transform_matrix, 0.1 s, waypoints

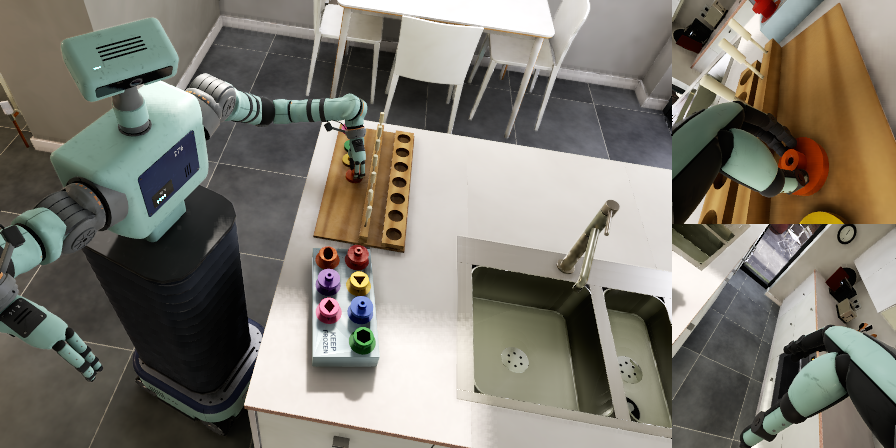R 313 -465 503, 0 0 -100, 100 0 0, 81, tips 13 -10 103, 18 89 104, 3 90 105. L 337 502 35, 0 0 -100, -75 66 0, 24, tips 13 -20 104, 20 -57 105, 5 -57 105. Base. Camera 728 -578 1160, -24 59 -77, 89 46 8
right matrix: -0.001 1.000 0.004 0.313 1.000 0.001 0.002 -0.465 0.002 0.004 -1.000 0.503; gripper: 0.081; thumb: 0.013 -0.010 0.103; index: 0.018 0.089 0.104; middle: 0.003 0.090 0.105
left matrix: -0.661 -0.751 0.002 0.337 -0.751 0.661 0.003 0.502 -0.003 0.001 -1.000 0.035; gripper: 0.024; thumb: 0.013 -0.020 0.104; index: 0.020 -0.057 0.105; middle: 0.005 -0.057 0.105
base: 0.000 0.000 0.000

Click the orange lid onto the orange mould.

right matrix: -0.001 1.000 0.000 0.313 1.000 0.001 0.001 -0.465 0.001 0.000 -1.000 0.503
left gripper: 0.017; thumb: 0.013 -0.024 0.104; index: 0.020 -0.052 0.105; middle: 0.005 -0.052 0.105
base: 0.001 0.000 -0.001
